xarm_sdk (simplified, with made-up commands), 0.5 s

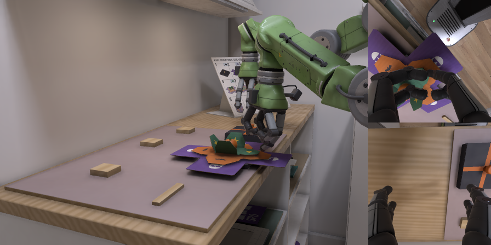R 437 -387 958, 0 0 -100, 0 100 0, 126, tips 19 -82 142, 18 81 142, -18 81 142, -18 -81 142. L 290 31 915, 8 0 -100, -72 69 -6, 0, tips 0 0 146, 18 -11 109, -18 -11 108, -18 11 108. Base. Camera 111 828 1124, 43 -88 -18, -90 -43 -2
right.set_servo_cartesian([437.5, -387.4, 957.6, -179.9, 0.2, -180.0])
right.set_gripper_position(850)
right.move_thumb(18.6, -81.7, 142.1)
right.move_index(18.4, 81.4, 142.2)
right.move_middle(-18.4, 81.4, 142.3)
right.move_ring(-18.4, -81.4, 142.1)
left.set_servo_cartesian([290.1, 31.5, 914.8, -176.4, 3.2, -133.7])
left.set_gripper_position(0)
left.move_thumb(0.5, -0.1, 146.3)
left.move_index(18.4, -11.1, 108.6)
left.move_middle(-18.4, -11.4, 108.4)
left.move_ring(-18.4, 11.1, 108.2)
base.move(0.0, 0.0, 0.0)

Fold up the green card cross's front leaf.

right.set_gripper_position(847)
right.move_index(18.4, 81.1, 142.1)
right.move_middle(-18.4, 81.5, 142.2)
right.move_ring(-18.4, -81.5, 142.0)
left.set_servo_cartesian([294.6, 30.8, 897.9, -176.3, 2.9, -129.5])
left.move_thumb(0.5, -0.2, 147.2)
left.move_index(18.4, -11.0, 108.7)
left.move_middle(-18.4, -11.7, 108.0)
left.move_ring(-18.4, 11.5, 107.9)
